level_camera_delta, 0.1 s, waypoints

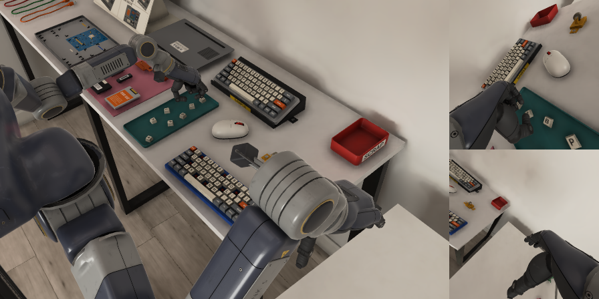R 124 554 364, 0 100 0, 74 0 67, 96, tips 15 -12 123, 21 106 124, 4 106 125, -13 107 122, -28 104 102. L -151 879 1093, 0 100 0, -97 0 -23, 11, tips 17 -28 106, 17 -66 108, 6 -44 74, -10 -40 66, -22 -39 59. Base. Camera 920, -4 71 70, 100 5 0

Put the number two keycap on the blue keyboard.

R500500499500500500500 L498507511500502499499t500500501i500500500m500500500r500500500l500500500 B500499500
